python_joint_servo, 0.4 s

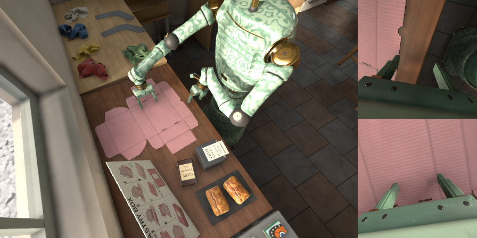R joints 70 13 -58 42 101 -92 -45, 625 -132 27, -1 34 -94, 100 3 0, 90. L joints 59 17 -88 117 74 -117 44, 360 -3 33, 29 -9 -95, -96 -2 -29, 80. Torso joints 304. Base. Camera 762 554 950, -23 -45 -86, -87 50 -4
right.servo_j([1.225, 0.232, -1.020, 0.727, 1.756, -1.612, -0.782])
right.gripper.move(0.090)
left.servo_j([1.028, 0.293, -1.528, 2.048, 1.283, -2.037, 0.774])
left.gripper.move(0.080)
torso.move(0.304)
base.move(0.000, 0.000, 0.000)

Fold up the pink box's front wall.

right.servo_j([1.227, 0.231, -1.019, 0.724, 1.757, -1.612, -0.784])
left.servo_j([1.007, 0.243, -1.598, 1.972, 1.209, -2.081, 0.806])
